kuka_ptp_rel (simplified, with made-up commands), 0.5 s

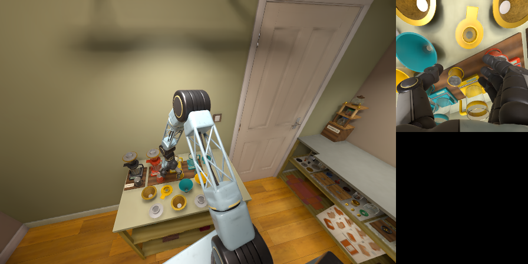R joints 6 45 12 108 -18 28 -25, 693 44 133, 1 1 -100, 72 69 1, 88, tips 0 -56 176, 30 54 178, 0 55 178, -30 54 178. Torso joints 631. Base. Camera 18 163 1000, 73 -38 -58, -46 -89 0

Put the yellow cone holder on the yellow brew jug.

PTP_REL {A1 -9.42, A2 1.29, A3 -6.17, A4 2.03, A5 7.06, A6 -4.37, A7 18.80}
GRIP(87.7)
